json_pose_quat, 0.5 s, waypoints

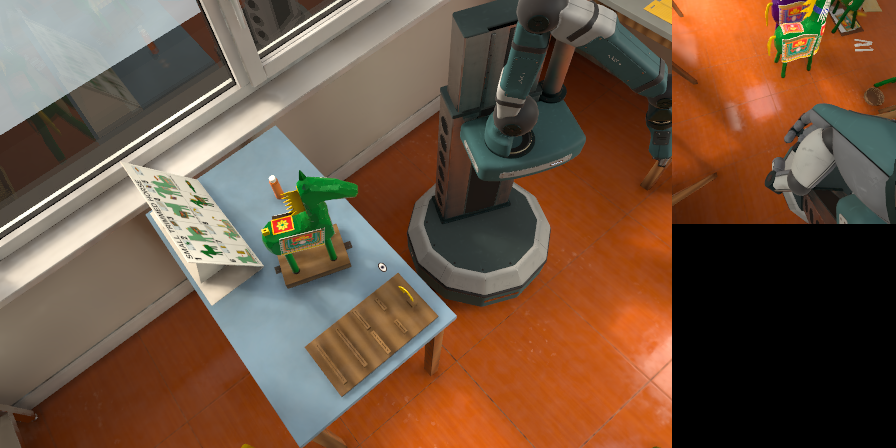R 232 341 915, -38 52 -76, 74 -32 -59, 17, tips 17 25 106, 17 69 107, 7 44 74. Base. Camera 857 -518 2108, -48 -2 -88, 23 96 -14
{"arm": {"position": [0.232, 0.341, 0.915], "rotation": [0.344, -0.813, -0.469, 0.036], "gripper": 0.017, "thumb": [0.017, 0.025, 0.106], "index": [0.017, 0.069, 0.107], "middle": [0.007, 0.044, 0.074]}, "base": [0.000, 0.000, 0.000]}

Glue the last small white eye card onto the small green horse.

{"arm": {"position": [0.389, 0.234, 0.900], "rotation": [0.305, -0.848, -0.430, -0.052], "gripper": 0.016, "middle": [0.007, 0.044, 0.073]}}
